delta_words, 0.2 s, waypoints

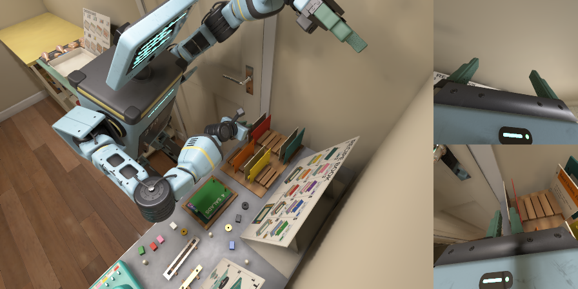R 48 676 655, 55 53 65, 74 6 -67, 18. L 231 224 417, 45 34 -83, -63 -54 -56, 110. Base. Camera 811, -9 77 63, 99 12 0

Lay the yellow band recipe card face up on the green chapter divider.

R right 5 down 24 away 5 tipnear 2 tipright 2 L near 1 B500500500
